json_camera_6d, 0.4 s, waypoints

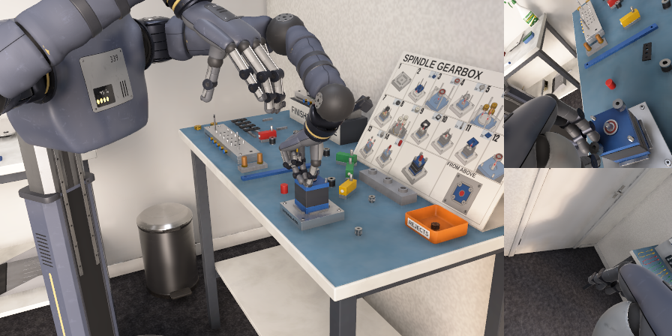R -15 -100 747, 5 92 38, 87 14 -47, 96, tips 15 -12 123, 21 106 124, 4 106 125, -13 107 122, -28 104 102. L 119 23 1152, 5 92 39, 57 29 -77, 8, tips 12 -34 125, 24 -60 126, 6 -53 124, -10 -43 56, -22 -42 51. Base. Camera 575, -5 -92 -38
{"right": {"position": [-0.015, -0.100, 0.747], "rotation": [0.490, -0.358, 0.795, 0.870, 0.145, -0.471], "gripper": 0.096, "thumb": [0.015, -0.012, 0.123], "index": [0.021, 0.106, 0.124], "middle": [0.004, 0.106, 0.125], "ring": [-0.013, 0.107, 0.122], "little": [-0.028, 0.104, 0.102]}, "left": {"position": [0.119, 0.023, 1.152], "rotation": [0.818, -0.260, 0.512, 0.572, 0.289, -0.767], "gripper": 0.008, "thumb": [0.012, -0.034, 0.125], "index": [0.024, -0.060, 0.126], "middle": [0.006, -0.053, 0.124], "ring": [-0.010, -0.043, 0.056], "little": [-0.022, -0.042, 0.051]}, "base": [0.000, 0.000, 0.000]}

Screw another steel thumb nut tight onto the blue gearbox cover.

{"right": {"position": [-0.015, -0.100, 0.748], "rotation": [0.490, -0.358, 0.795, 0.870, 0.145, -0.471], "gripper": 0.096, "thumb": [0.015, -0.012, 0.123], "index": [0.021, 0.106, 0.124], "middle": [0.004, 0.106, 0.125], "ring": [-0.013, 0.107, 0.122], "little": [-0.028, 0.104, 0.102]}, "left": {"position": [0.120, 0.023, 1.153], "rotation": [0.813, -0.265, 0.519, 0.580, 0.284, -0.763], "gripper": 0.025, "thumb": [0.014, -0.027, 0.125], "index": [0.024, -0.066, 0.126], "middle": [0.006, -0.067, 0.125], "ring": [-0.010, -0.043, 0.060], "little": [-0.022, -0.041, 0.053]}, "base": [0.000, 0.000, 0.000]}
